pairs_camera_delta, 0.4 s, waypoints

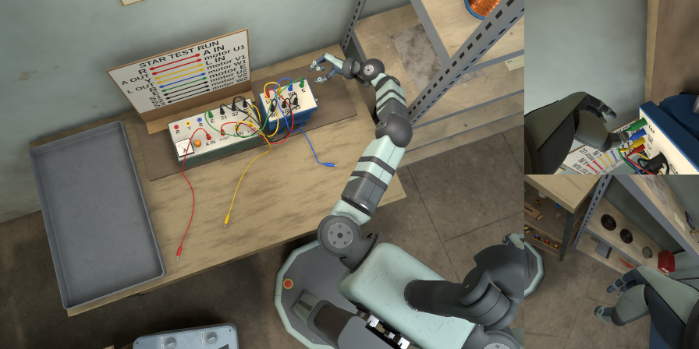R 751 239 1274, -3 54 84, 8 -84 54, 17, tips 13 18 104, 13 60 105, 5 36 63, -8 34 56. L 171 -329 1355, -76 40 50, 34 91 -22, 17, tips 13 -18 104, 13 -60 105, 5 -37 62, -9 -34 55. Base. Camera 2268, 0 -24 -97

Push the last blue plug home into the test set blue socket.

R: position x=+0 y=+0 z=+0 grip=+1 thumb thumb_x=+0 thumb_y=+0 thumb_z=+0 index index_x=+0 index_y=+0 index_z=+0 middle middle_x=+1 middle_y=+0 middle_z=+0 ring ring_x=+0 ring_y=+0 ring_z=+0 | L: position x=+8 y=-5 z=-9 rotation rx=+0.0 ry=+0.0 rz=+0.1 grip=+1 thumb thumb_x=+0 thumb_y=+0 thumb_z=+0 index index_x=+0 index_y=+0 index_z=+0 middle middle_x=+0 middle_y=+0 middle_z=+0 ring ring_x=+0 ring_y=+0 ring_z=+0 | base forward=+0 left=+0 turn_left=+0.0
